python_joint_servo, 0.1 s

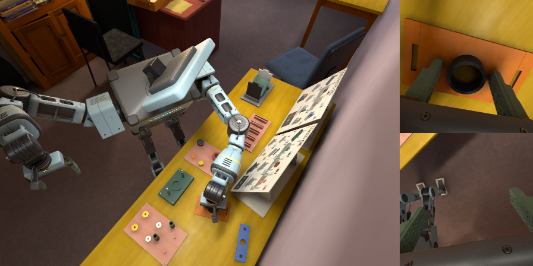R joints 55 129 -4 109 132 -98 13, 318 -467 333, 0 0 -100, 0 -100 0, 110. L joints 119 5 -95 62 91 -85 16, 602 14 20, 0 0 -100, -65 -76 0, 64. Torso joints 342. Base. Camera 859 -180 1112, -50 26 -83, 48 88 -1
right.servo_j([0.964, 2.255, -0.064, 1.907, 2.305, -1.715, 0.224])
right.gripper.move(0.110)
left.servo_j([2.082, 0.089, -1.658, 1.074, 1.581, -1.476, 0.278])
left.gripper.move(0.064)
torso.move(0.342)
base.move(0.000, 0.000, 0.000)

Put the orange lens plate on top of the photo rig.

left.servo_j([2.084, 0.089, -1.657, 1.075, 1.582, -1.478, 0.279])
left.gripper.move(0.040)
